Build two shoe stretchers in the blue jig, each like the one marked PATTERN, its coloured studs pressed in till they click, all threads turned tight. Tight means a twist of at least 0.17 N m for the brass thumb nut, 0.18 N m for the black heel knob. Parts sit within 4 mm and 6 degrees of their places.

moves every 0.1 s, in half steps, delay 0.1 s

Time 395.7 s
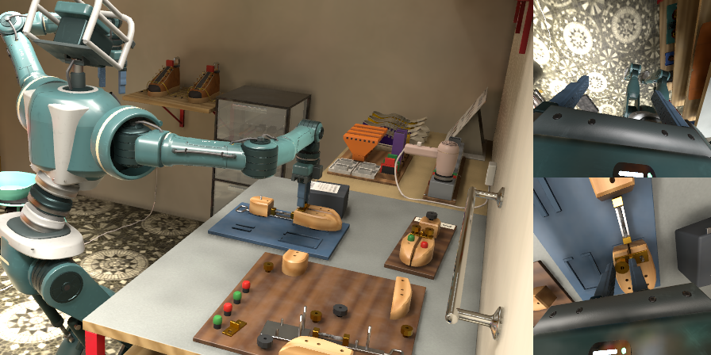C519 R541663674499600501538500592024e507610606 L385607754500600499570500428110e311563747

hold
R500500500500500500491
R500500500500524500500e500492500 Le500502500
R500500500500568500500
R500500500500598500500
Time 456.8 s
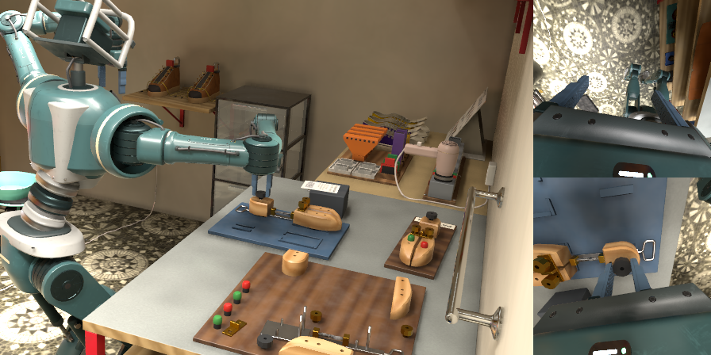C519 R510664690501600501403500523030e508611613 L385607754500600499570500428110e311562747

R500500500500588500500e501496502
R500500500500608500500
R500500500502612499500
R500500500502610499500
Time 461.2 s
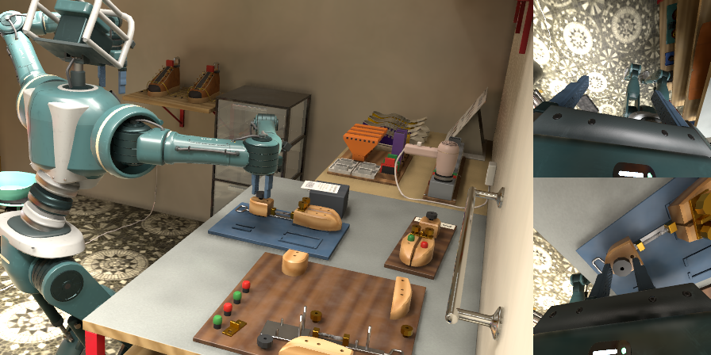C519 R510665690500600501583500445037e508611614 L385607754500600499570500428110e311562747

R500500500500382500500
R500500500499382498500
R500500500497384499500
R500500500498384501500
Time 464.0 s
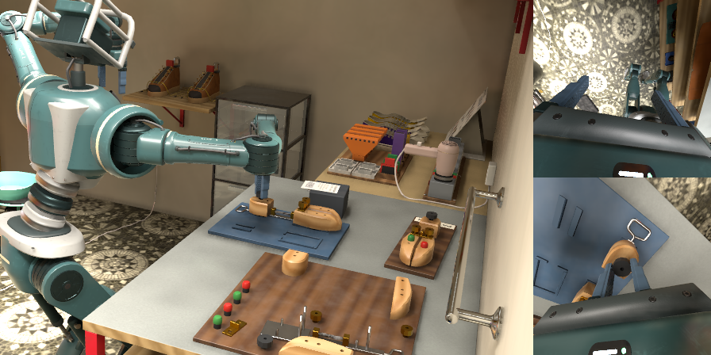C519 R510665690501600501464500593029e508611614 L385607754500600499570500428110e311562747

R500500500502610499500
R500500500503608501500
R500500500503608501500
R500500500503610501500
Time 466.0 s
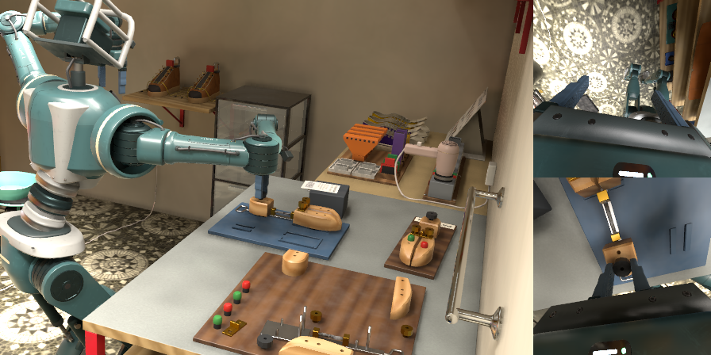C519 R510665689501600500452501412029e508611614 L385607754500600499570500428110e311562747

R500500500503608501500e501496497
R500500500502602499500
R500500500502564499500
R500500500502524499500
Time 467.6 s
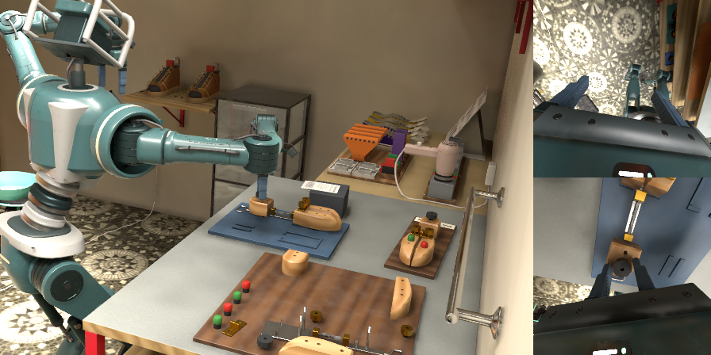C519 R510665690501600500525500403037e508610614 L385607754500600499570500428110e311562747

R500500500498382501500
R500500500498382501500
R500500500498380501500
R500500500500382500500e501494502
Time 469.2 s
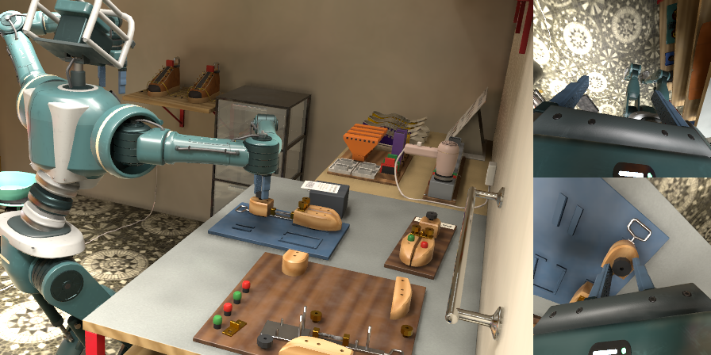C519 R510665690501600500444500583037e508611614 L385607754500600499570500428110e311562747

R500500500498388501500
R500500500500428500500
hold
R500500500500496500500
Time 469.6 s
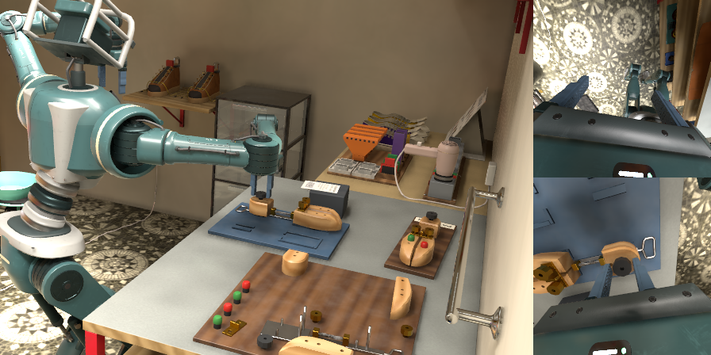C519 R510665690501600501405500532037e508611614 L385607754500600499570500428110e311562747

hold
R500502500500500500488
hold
hold
hold
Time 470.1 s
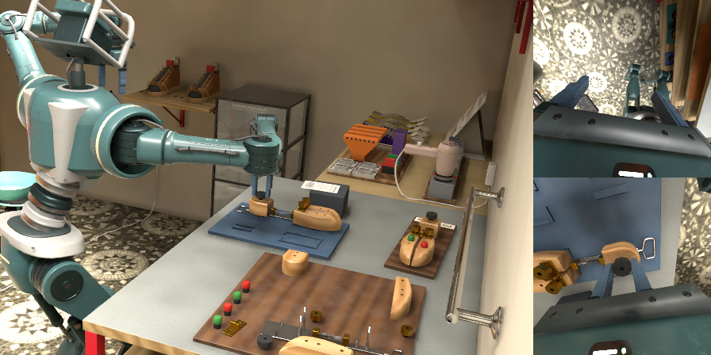C519 R510665690501600501405500532031e508611614 L385607754500600499570500428110e311562747

R500500500500508500500e502492499
R500500500500546500500
R500500500500586500500
R500500500502606499500
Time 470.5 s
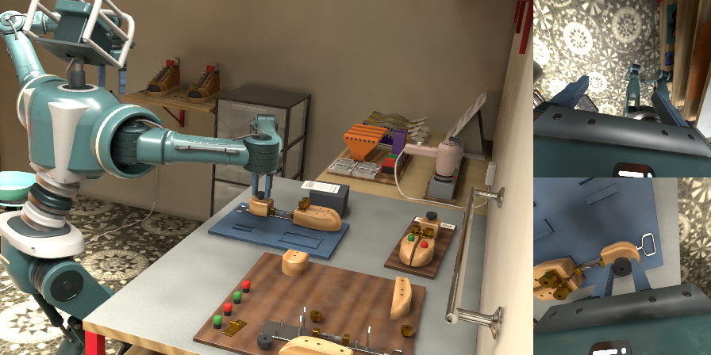C519 R510665690501600500415500552030e508610614 L385607754500600499570500428110e311562747

R500500500502610499500
R500500500503610501500
R500500500503610501500e501496502
R500500500502610499500
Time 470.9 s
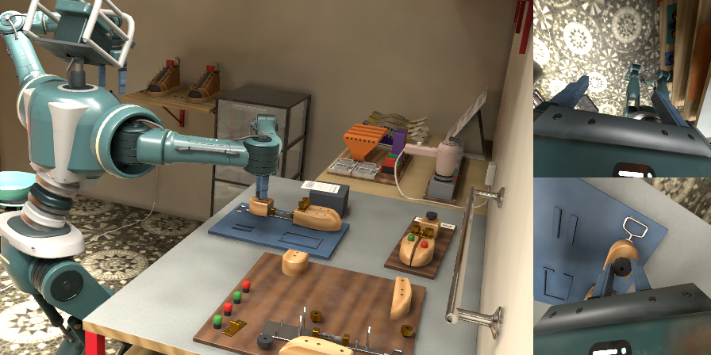C519 R510665690501600500478500598030e508611614 L385607754500600499570500428110e311562747

R500500500502610499500
R500500500502610499500
R500500500503610501500
R498500501504610500500
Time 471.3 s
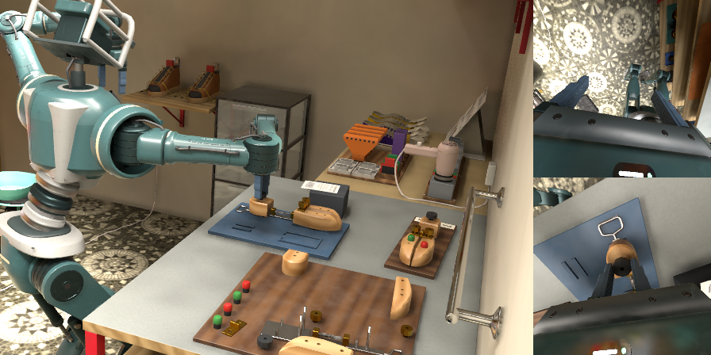C519 R510665689501600500556500583030e508611614 L385607754500600499570500428110e311562747

R500500500503610498500e501496497
R501500502502610499500
R501500502502610499500
R500500500502610499500
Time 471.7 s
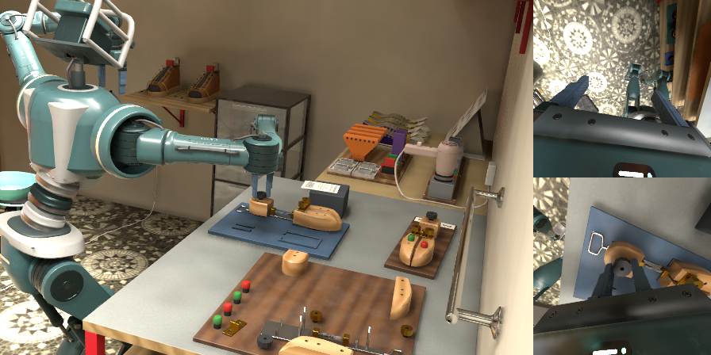C519 R510665689500600500599500517030e508611614 L385607754500600499570500428110e311562747

R500500500502612499500
R500500500502610499500e501494502
R500500500502608499500
R500500500501610497500
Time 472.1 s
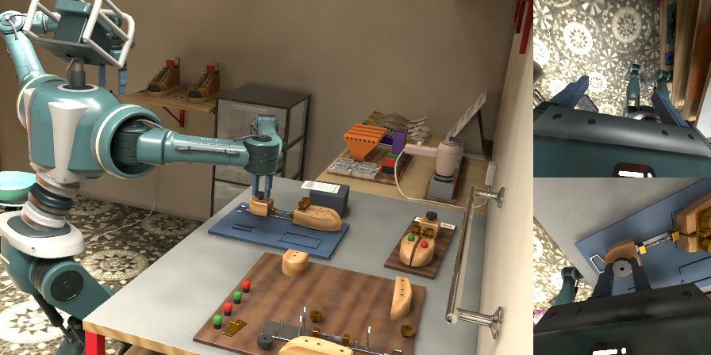C519 R510665690500600501580500440030e508611614 L385607754500600499570500428110e311562747

R500500500502610499500
R500500500502612499500
R500500500500610500500
R500500500500610500500e501494502
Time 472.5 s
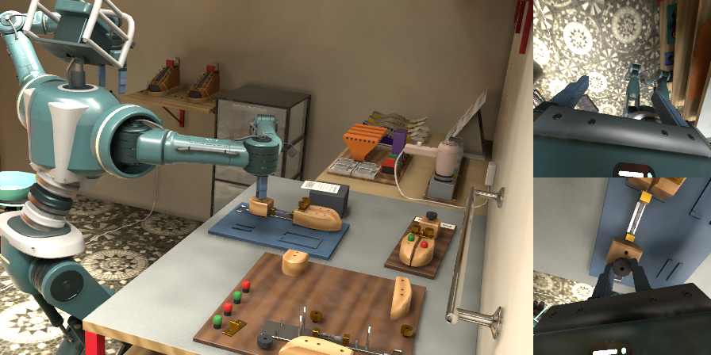C519 R510665690501600501511501401030e508611613 L385607754500600499570500428110e311562747

R500500500502610499500
R500500500502610499500
R500500500503610501500
R500500500503612501500
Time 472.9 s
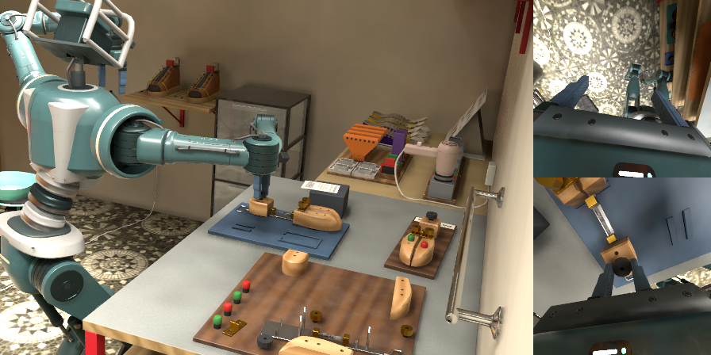C519 R510665690501600500436501423030e508611614 L385607754500600499570500428110e311562747

R500500500502604499500
R500500500502566499500
R500500500502526499500
hold
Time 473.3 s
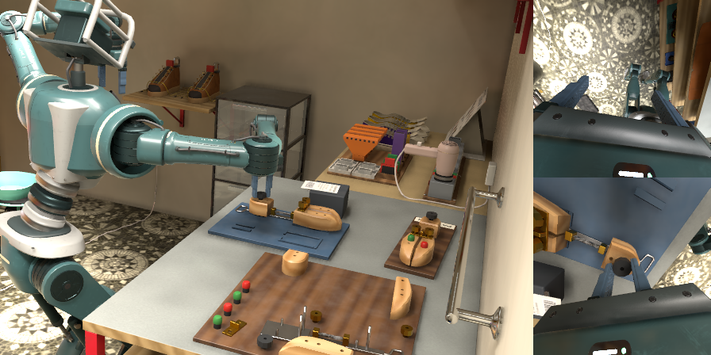C519 R510665690500600501404501472030e508611614 L385607754500600499570500428110e311562747

R500500500500500500500
hold
hold
R500500500500452500510
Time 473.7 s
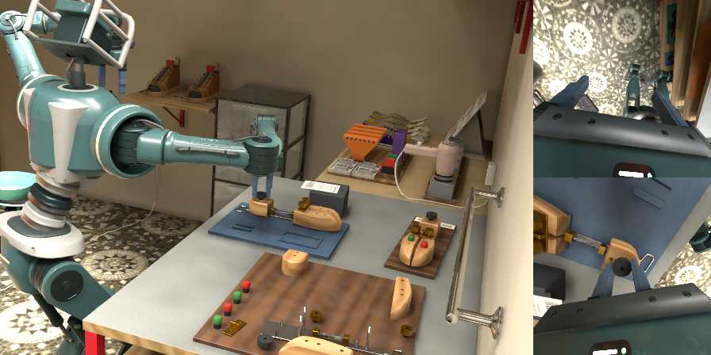C519 R510665690500600500404500473030e508612614 L385607754500600499570500428110e311562747

R500500500500404500506e501492497
R500500500500386500500
R500498500500386500500
R500500500499386498500
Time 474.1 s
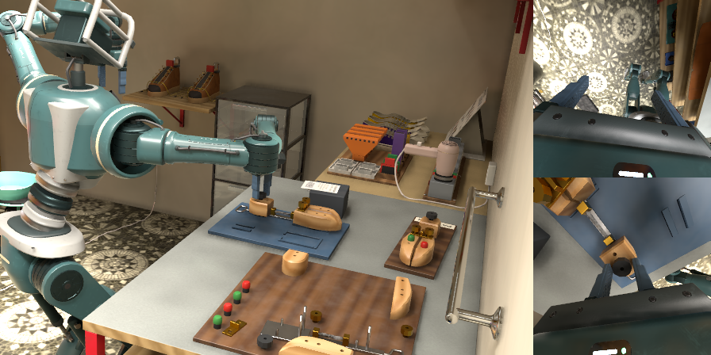C519 R510665690500600501440501420036e508611614 L385607754500600499570500428110e311562747

R502500499499384498500
R500500500498386501500
R500500500498384501500
R500500500498384501500
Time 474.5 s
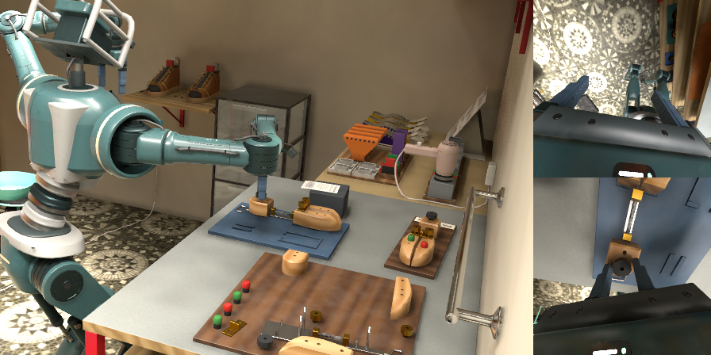C519 R510665690500600500520500402036e508611614 L385607754500600499570500428110e311562747

R500500500500386500500e501494497
R500500500500384500500
R500500500499384498500
R500500500497386499500
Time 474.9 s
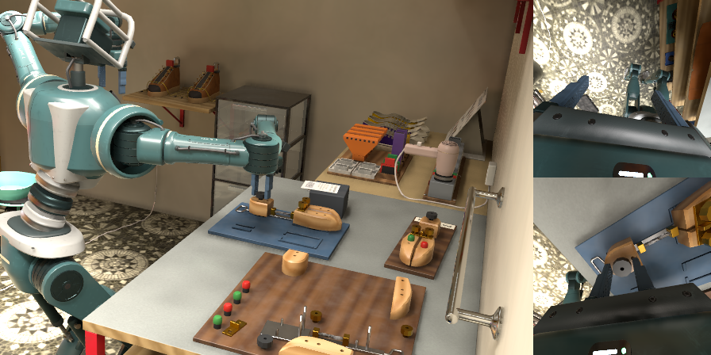C519 R510665690501600501587500451036e508611614 L385607754500600499570500428110e311562747

R500500500498386501500
R500500500498386501500
R500500500500386500500
R500500500498384501500e502492499
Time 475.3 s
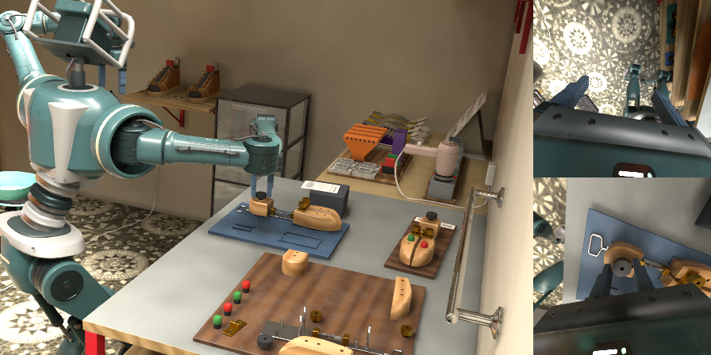C519 R510665689501600500595499531036e508611614 L385607754500600499570500428110e311562747

R500500500498392501500
R501498502500432500500
R500500500
hold
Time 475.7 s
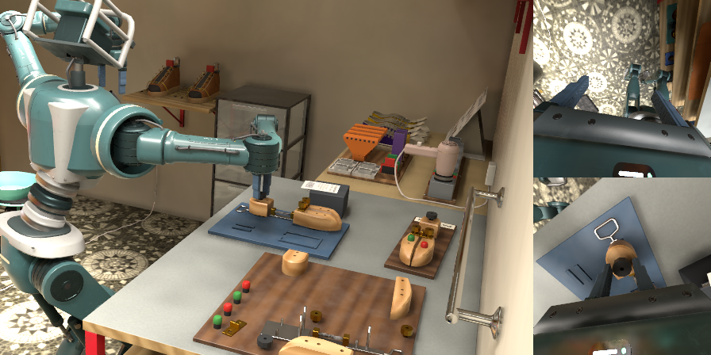C519 R510665690501600501558499581036e508610614 L385607754500600499570500428110e311562747

hold
R500500500500500500487
hold
hold
hold
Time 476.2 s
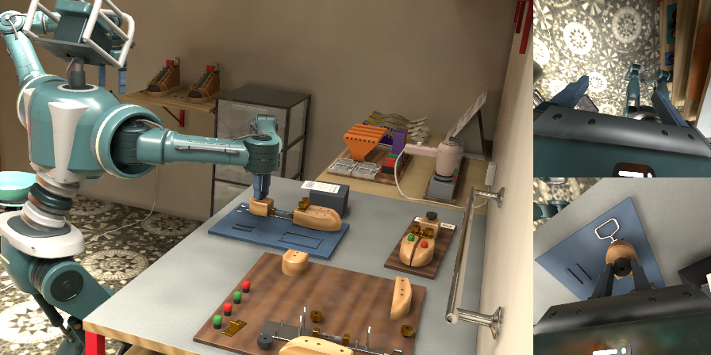C519 R510665690501600501558499581030e508610614 L385607754500600499570500428110e311562747

hold
hold
R500500500500508500500
R500500500500542500500
R500500500500580500500
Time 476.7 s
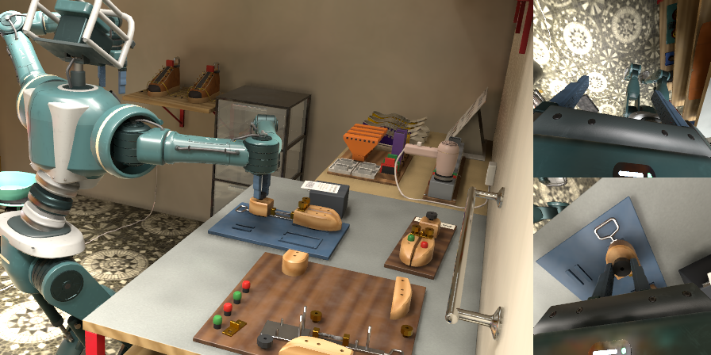C519 R510665690501600501562499578030e508610614 L385607754500600499570500428110e311562747

R500500500500598500500
R500500500502602499500
R500500500502604499500
R500500500502602499500e501496497
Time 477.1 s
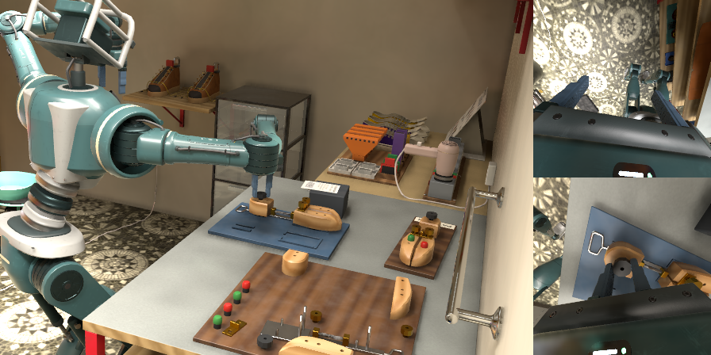C519 R510665690501600501598499518030e508611614 L385607754500600499570500428110e311562747

R500500500502602499500
R500500500502602499500
R500500500500602500500
R500500500500602500500
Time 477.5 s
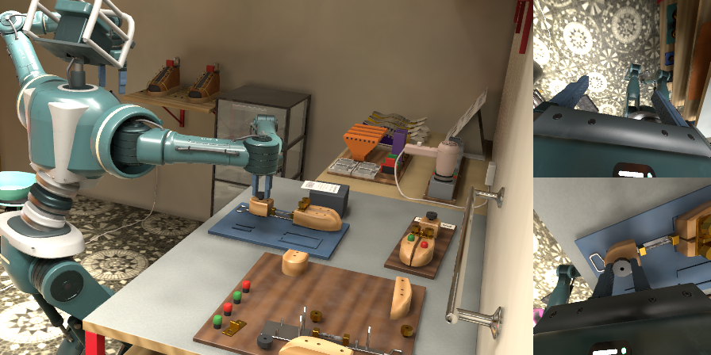C519 R510665690501600501584500446030e508611614 L385607754500600499570500428110e311562747

R500500500502602499500
R500500500502602499500e501494497
R500500500503604501500
R500500500503602501500
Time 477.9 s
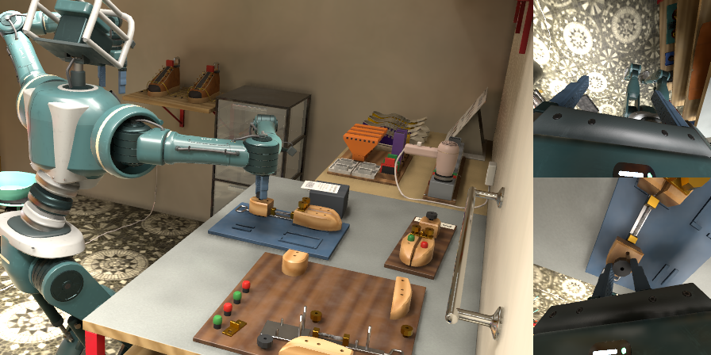C519 R510665690501600500524500403029e508611614 L385607754500600499570500428110e311562747

R500500500502600499500
R500500500502596499500
R500500500502562499500
R500500500500524500500
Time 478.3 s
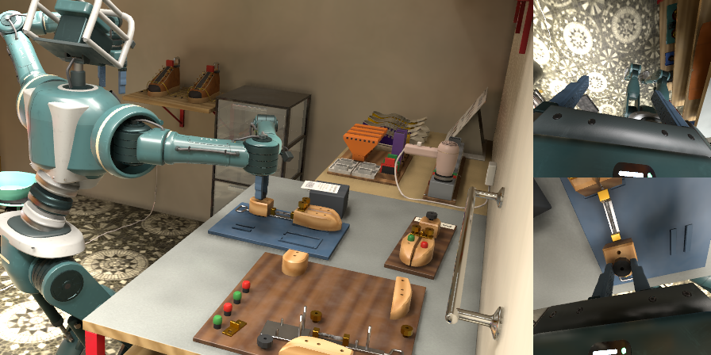C519 R510665690501600500457501410029e508611614 L385607754500600499570500428110e311562747

hold
hold
R500500500502502499510
R500500500502502499507
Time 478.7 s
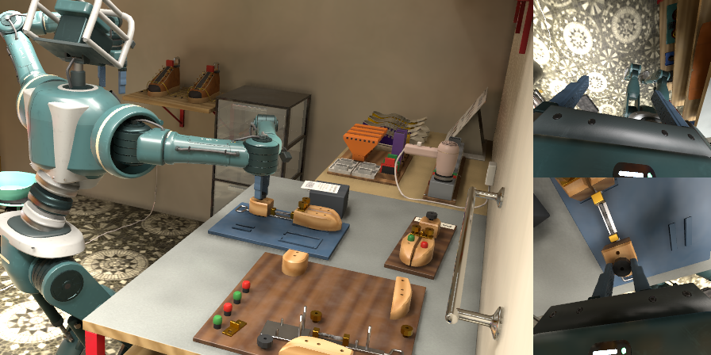C519 R510665690501600500454500411029e508611614 L385607754500600499570500428110e311562747

hold
hold
R500496500
R500476500
R499456491500502500500
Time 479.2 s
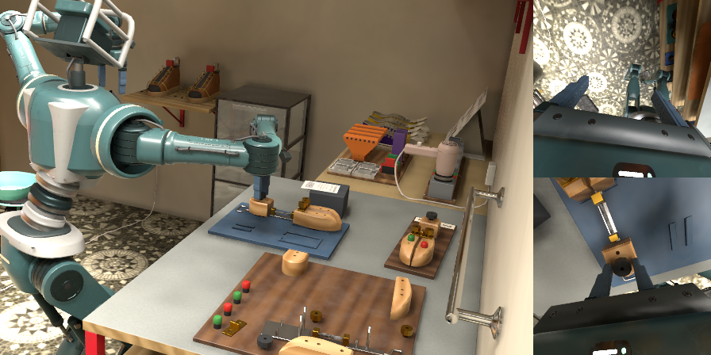C519 R510665690501600501453501412036e508611614 L385607754500600499570500428110e311562747

R498456452500512500500
R496470408500522500500
R495484377501528502500
R494494371499528503500
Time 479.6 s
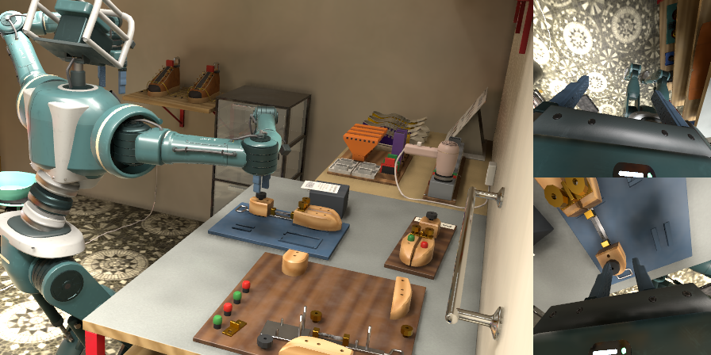C519 R510657680501600501446501416036e506609604 L385607755500600499570500428110e311562747

R492498372498528501500
R491500371498528501500
R492500368498530501500
R495500368498530501500
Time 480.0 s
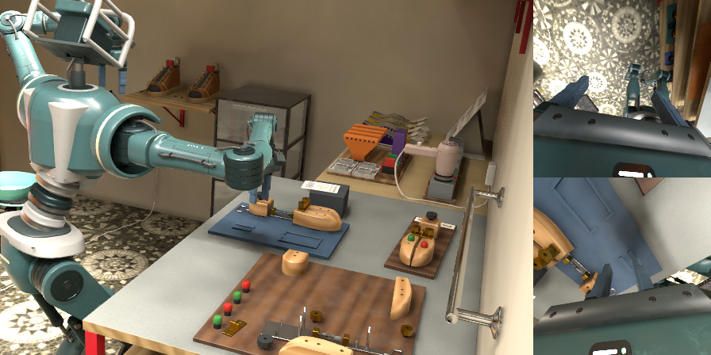C519 R508656652501600501429501429036e497609578 L385607754500600499570500428110e311562747

R494500371498528501500
R493500369498528501500e396510407 Le500500500
R492500372500528500500e393514421
R493500369500528500500e389514433
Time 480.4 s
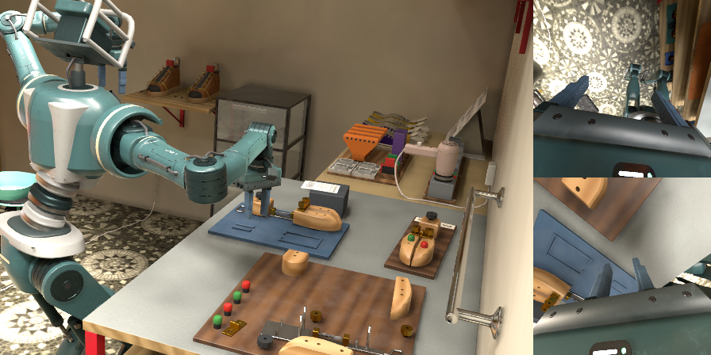C519 R507656624501600500416501446036e477610556 L385607754500600499570500428110e311562747

R493500369498528501500e389510445
R494502371498528501500e396508459
R494510371498530501500e402504470
R492522379498528501500e411506479
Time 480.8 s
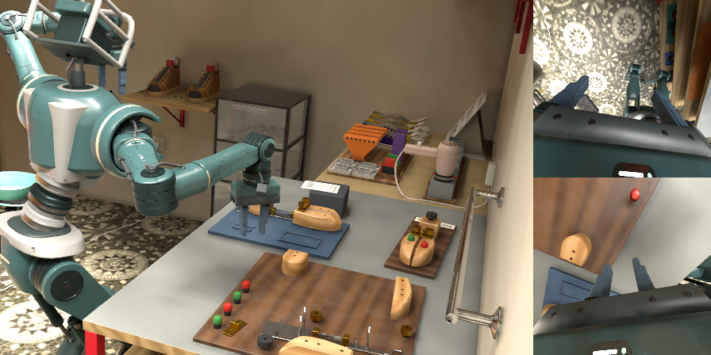C519 R506656597500600501406501465036e453613543 L385607754500600499570500428110e311562747

R493536400498524501500e433506488
R496548427498520501500e456506495
R498548456498516501500
R500540481499510498500
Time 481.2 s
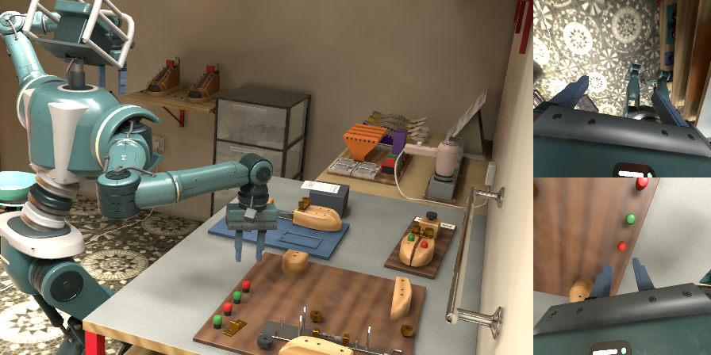C519 R504664575499600500402500483036e438614540 L385607754500600499570500428110e311563747

R500524496499506498500
hold
hold
hold
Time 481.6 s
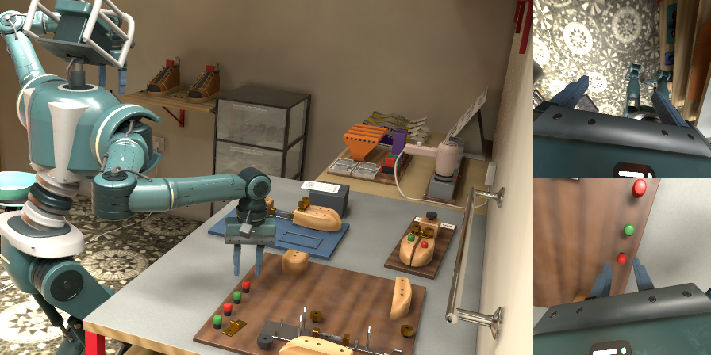C519 R504669573500600500401500488036e436614540 L385607754500600499570500428110e311562747

R500516500500498500494
R502534499
R502538499
R500530500
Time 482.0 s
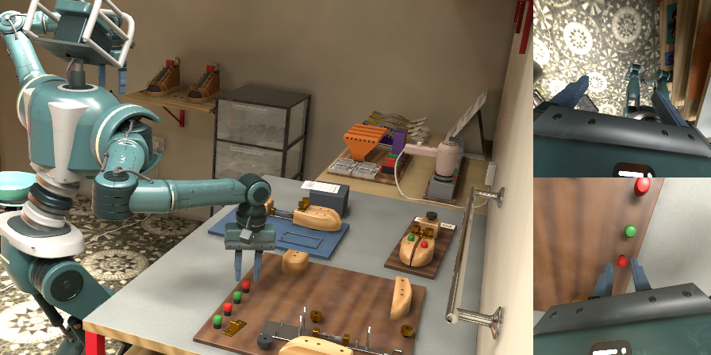C519 R505674573500600500401500487030e436614540 L385607754500600499570500428110e311562747

R498518501
Re501510502
hold
hold
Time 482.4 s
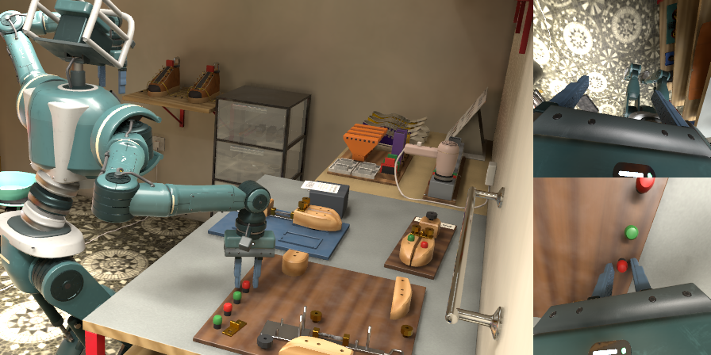C519 R505677573500600500401500487030e437615540 L385607754500600499570500428110e311562747

hold
hold
R500500500500500500478
hold
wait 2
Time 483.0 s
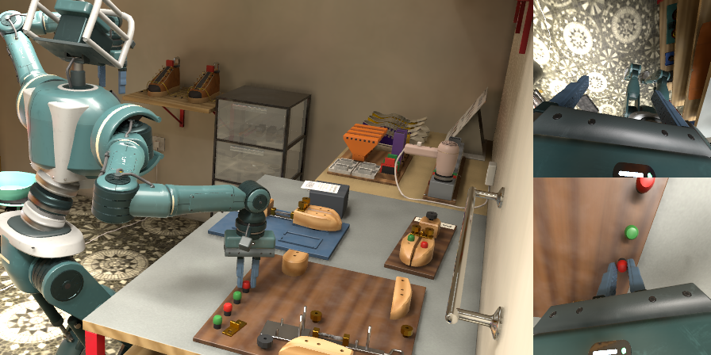C519 R505677573500600500401500487018e437616540 L385607754500600499570500428110e311562747

hold
hold
R500486500
R502462503
R511442521
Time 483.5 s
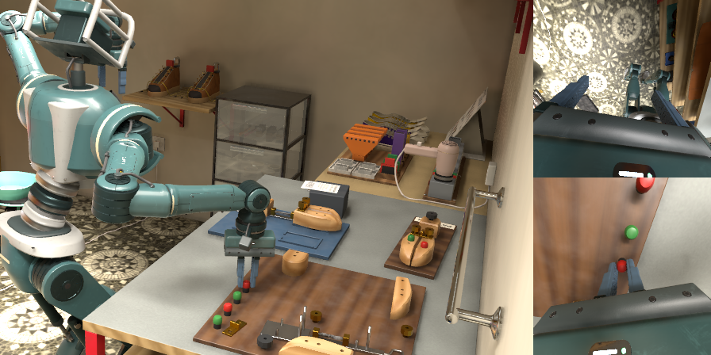C519 R505676573500600500401500487018e436616540 L385607754500600499570500428110e311562747

R527430549
R544438576e582496514
R556460599500498500500e606496525
R561482611e617494539
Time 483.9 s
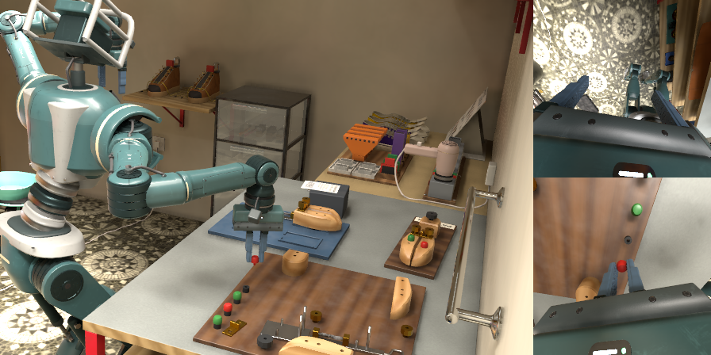C519 R510663582500600500401500487018e446613542 L385607754500600499570500428110e311562747

R562494617e615490547
R561500615502498499500e608492557
R560502613
R560500613
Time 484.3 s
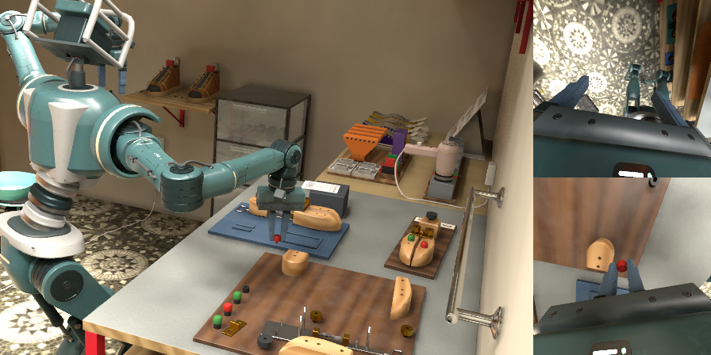C519 R523660606500600500401500486018e471612552 L385607754500600499570500428110e311562747

R561500615502498499500
R561500615
R561500615501498497500
R563500614
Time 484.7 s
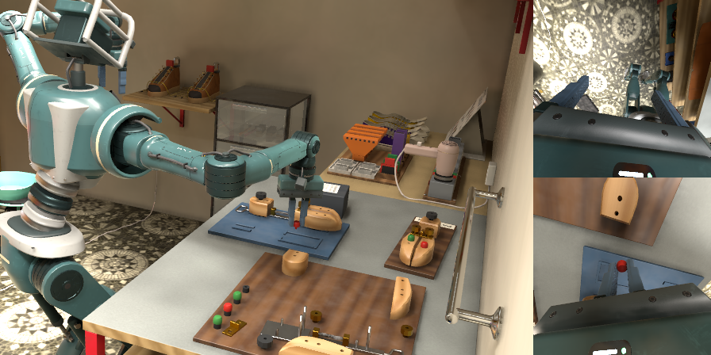C519 R535660631499600501401499485018e491609570 L385607754500600499570500428110e311562747

R563500614501498497500
R562500612e547490619 Le500500500
R562500612499496498500
R558498606
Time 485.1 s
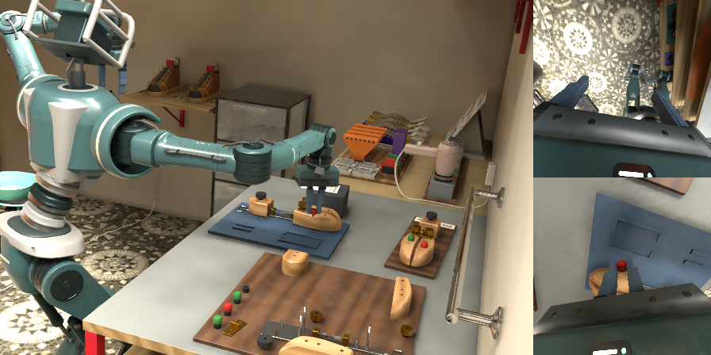C519 R548660655500600500401500484018e504608594 L385607754500600499570500428110e311562747

R549500592
R537506566
R524514537
R513516513502500499500
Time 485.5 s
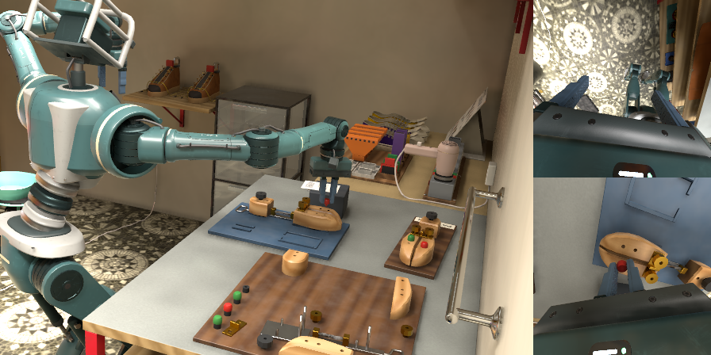C519 R558661675500600500402500482018e508608620 L385607754500600499570500428110e311562747

hold
R502502499
hold
hold
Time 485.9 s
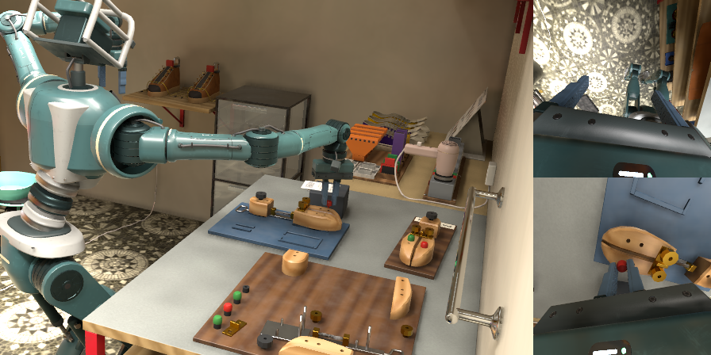C519 R560663677500600501402500482018e508609622 L385607754500600499570500428110e311562747

R503504501
R504510502
R501516502
R500520500
R500526500
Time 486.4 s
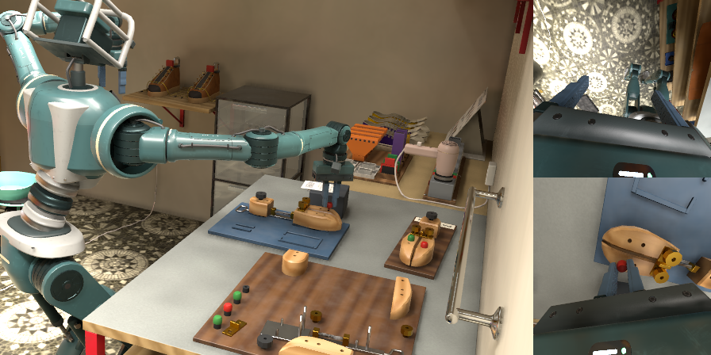C519 R560665677500600501402500482018e507610623 L385607754500600499570500428110e311562747

R500530500
R500530500
R500538500
R500540500498498501500
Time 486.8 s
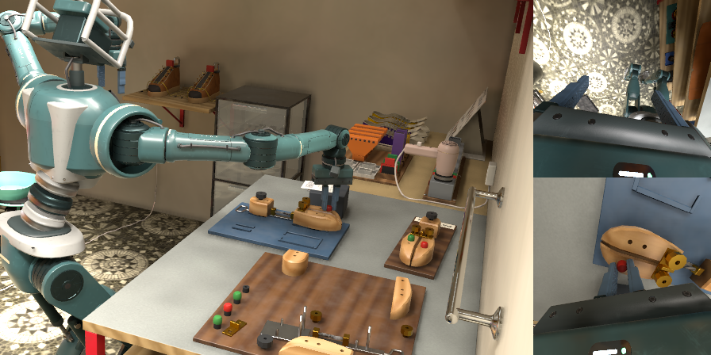C519 R560667677501600501402501483018e507611623 L384607754500600499570500428110e311562747

hold
hold
R500522500
R500510500
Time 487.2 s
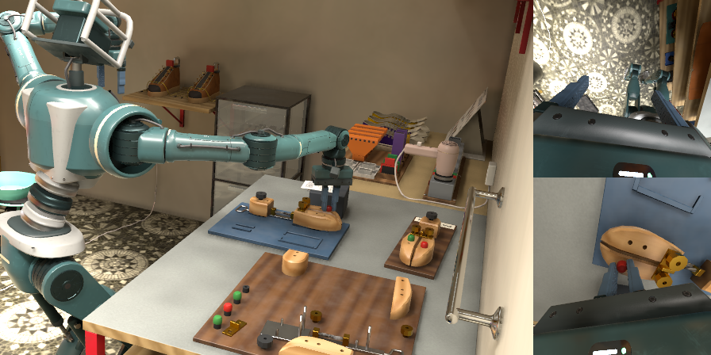C519 R560668677501600501402501482018e507611623 L384607754500600499570500428110e311562747

R500502500
R500498500
R500496500
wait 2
R500496500500500500513
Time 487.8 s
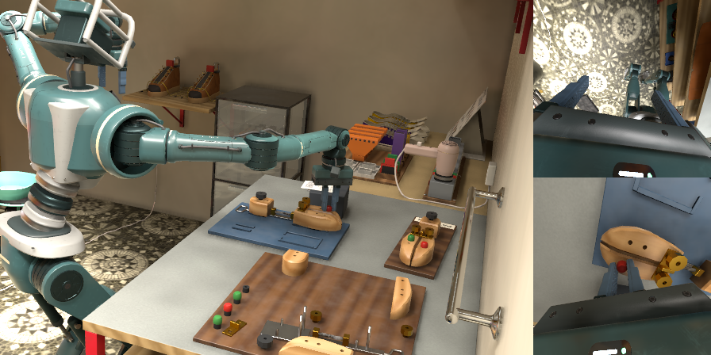C519 R560668677501600501402501482018e508611623 L385607754500600499570500428110e311562747

hold
hold
hold
R499490498
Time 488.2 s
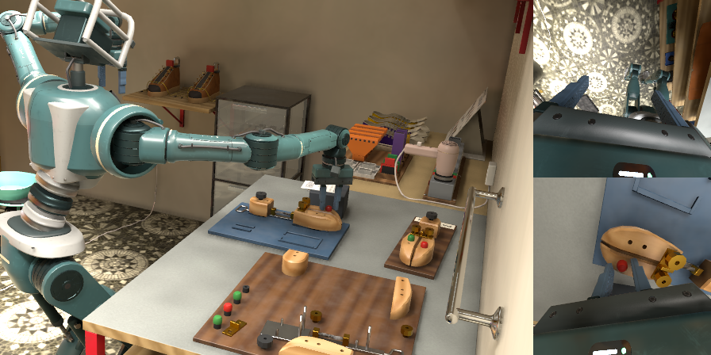C519 R560667677501600501402501482031e508611623 L385607754500600499570500428110e311562747

R495468492
R484456467500502500500
R465462430
R451476401
